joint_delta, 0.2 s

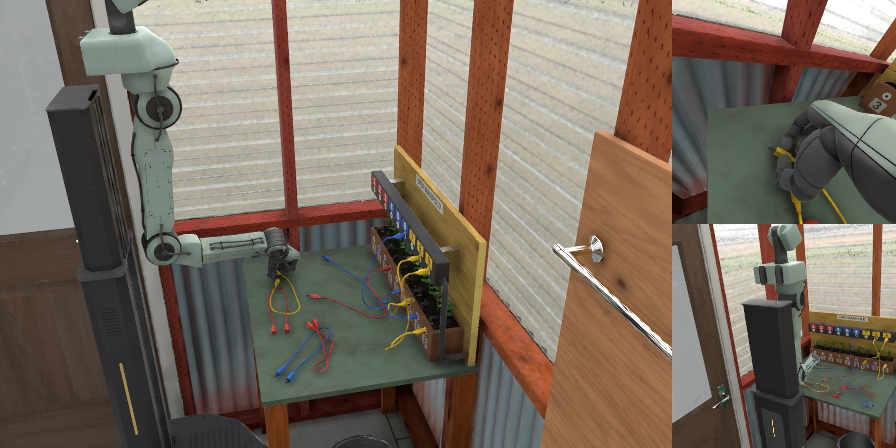R joints -12 -12 97 38 -66 -39, 372 217 11, -25 23 -94, 67 74 0, 0, tips 21 41 128, 26 66 130, 8 52 85, -13 49 75. Torso joints 832. Base. Camera 235 -1622 1121, 17 88 -45, 98 -20 -2

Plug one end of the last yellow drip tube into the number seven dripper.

R500498518496486511500t504524487i503479487m500500496r500500497 B500500500
